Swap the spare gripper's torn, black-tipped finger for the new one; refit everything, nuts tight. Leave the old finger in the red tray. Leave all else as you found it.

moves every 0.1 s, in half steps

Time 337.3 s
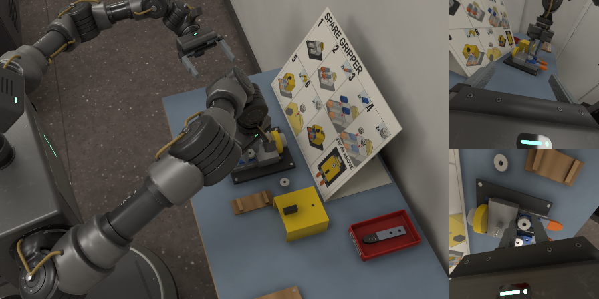C557 R506782432500600500439500421031e485690376 L483767496551512415415495448110e383755535

R500500500500368500500e500500498
R500500500500368500500e502502498
R500498500500368500500e500500500
R500500500500368500500e498498500
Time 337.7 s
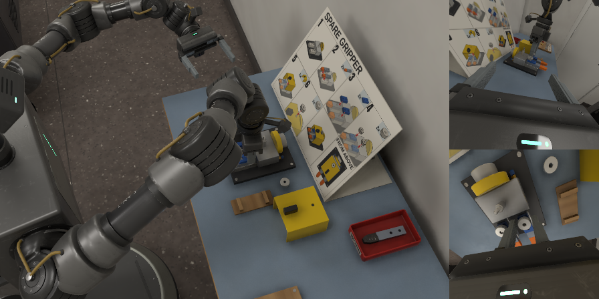C557 R506782432500600500522500402031e485690376 L483767496551512415415495448110e383755535

R500500500500368498500e498498500
R498500500500368498500e500500498
R500498500500368500500e500498498
R500498500500368500500e500498500
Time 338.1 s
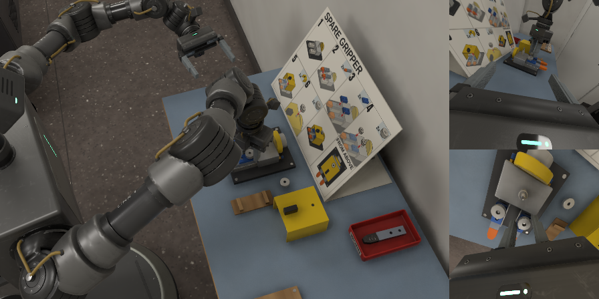C557 R506782432500600500589500454031e485689376 L483767496551512415415495448110e383755535

R500500500500368500500e500498500
R500502500500368500500e500500498
R500500500500368500500e500502498
R500498500500368500500e498498500
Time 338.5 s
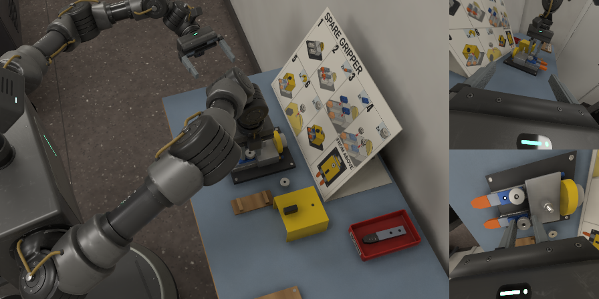C557 R505783432500600500592500539031e485689376 L483767496551512415415495448110e383755535

R500500498500368500500e500500500
R500498498500366500468e500498500
R500500498500398500500
R500500500500444500500
